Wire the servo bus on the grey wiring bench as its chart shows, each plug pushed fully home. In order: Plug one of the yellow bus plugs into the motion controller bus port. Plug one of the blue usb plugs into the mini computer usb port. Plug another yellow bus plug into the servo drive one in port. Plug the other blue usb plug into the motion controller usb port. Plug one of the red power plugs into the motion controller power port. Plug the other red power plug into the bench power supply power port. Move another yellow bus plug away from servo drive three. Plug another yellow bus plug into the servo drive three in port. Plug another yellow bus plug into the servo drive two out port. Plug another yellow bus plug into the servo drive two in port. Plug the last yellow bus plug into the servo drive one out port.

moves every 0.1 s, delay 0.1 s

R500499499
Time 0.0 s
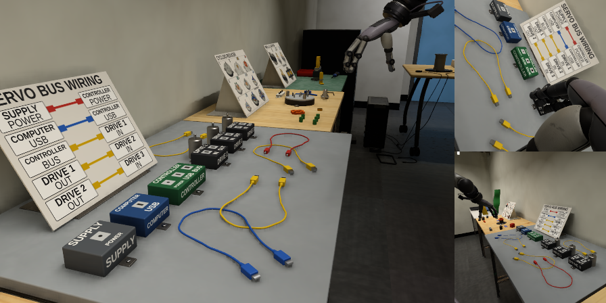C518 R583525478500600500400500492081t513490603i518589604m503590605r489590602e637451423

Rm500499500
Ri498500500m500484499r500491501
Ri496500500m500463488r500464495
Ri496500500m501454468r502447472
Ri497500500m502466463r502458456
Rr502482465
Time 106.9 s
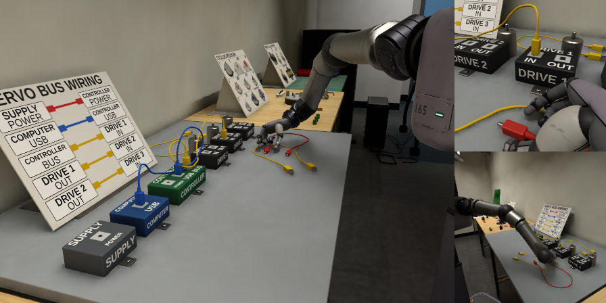C518 R531594544475569432406500535021t512516604i513563605m505537562r492534555e574518512

R500502498t501508499i501492499m500500499
Rt500498501i499501501m501500500
Ri499502500
Rt499501500i499498500m500500501
Rt500505500i500495500
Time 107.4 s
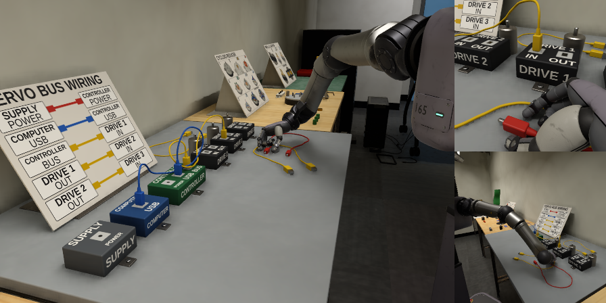C518 R531595544474569432406500535017t513519604i513560605m506537562r492534555e574518512

hold
Rt500504500i500495500
Rt500504500i500495500
Rt500504500i501494500
Rt500504500i501494500
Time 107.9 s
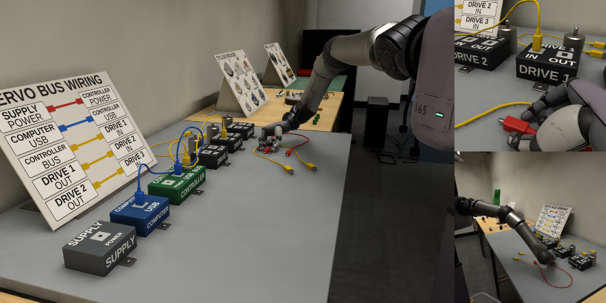C518 R531595544474569432406500535008t513525604i513553606m505537563r492534555e574518512

Rt500504500i501494500
Rt500503499i500496499
Rt501512496i502487495m500500498r500500499
Rt502521491i504480490m500500497r500500497
Rt502524490i504478489
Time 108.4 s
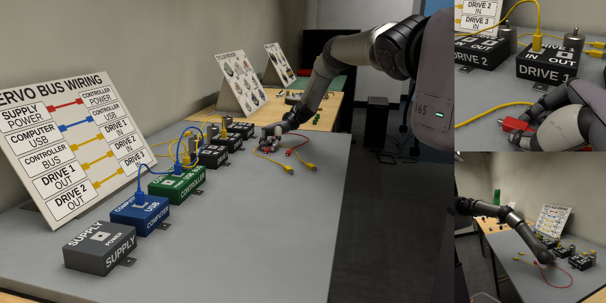C518 R531595544474569432406500535003t513527604i513548606m505537562r492534555e574518512

Rt503524490i505478489m500500497r500500498
Rr500500498
Rm500500497r500500498
Rr500500498
hold
Rm500500498r500500498
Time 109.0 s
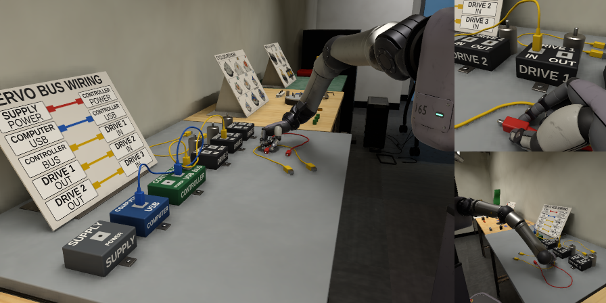C518 R531595544474569432406500535001t513528604i513548605m505537557r492534550e574518512

hold
hold
Rm500500498r500501499
R499499498
hold
hold
Rm500501499r500501499
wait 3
R498487496
R496475493501499500500
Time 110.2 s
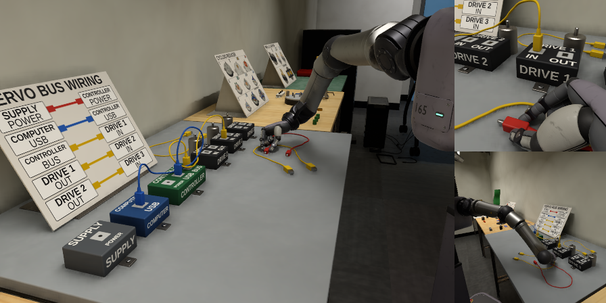C518 R531595544474569432406500535002t513528604i513548605m505538553r492536547e574518512

R494463491505495499500
R492458488510489497500t503522491i504479490r500501500
R488451482516483496500
R484448475519479495500
R479450465522477496500
